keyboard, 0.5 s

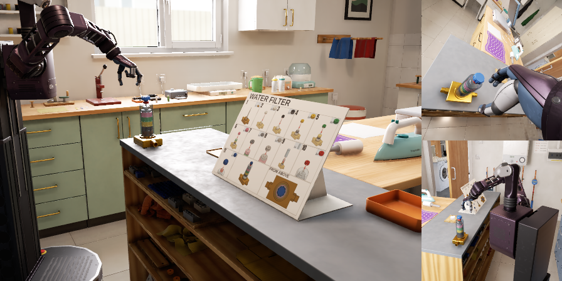R -333 150 1606, 0 100 0, 100 0 9, 52, tips 13 7 104, 20 72 105, 5 71 105, -9 34 56, -18 33 51. Base. Camera 419, 0 24 97, 100 1 0

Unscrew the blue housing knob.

> x1 B 61 -15 4.6
